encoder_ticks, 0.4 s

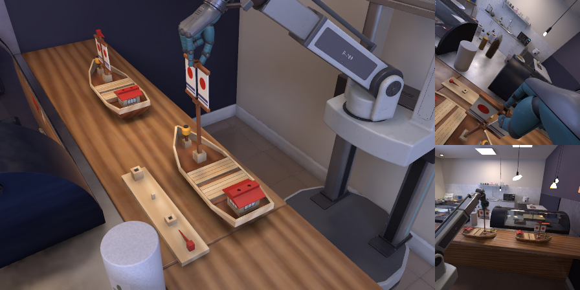R joints 18 125 147 9 -86 -10, 661 -151 375, 4 1 -100, 100 -8 4, 0, tips 16 34 122, 15 65 123, 7 32 70, -8 29 64, -17 31 56. Torso joints 554. Base. Camera 1161 624 787, -47 -65 -60, -81 59 0
2251,3466,147,2147,1068,1930,0,16,34,122,15,65,123,7,32,70,-8,29,64,-17,31,56,554,0,0,2048

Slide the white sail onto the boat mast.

2251,3458,142,2147,1075,1929,0,17,43,119,17,55,121,7,32,70,-8,29,62,-16,31,58,554,0,0,2048
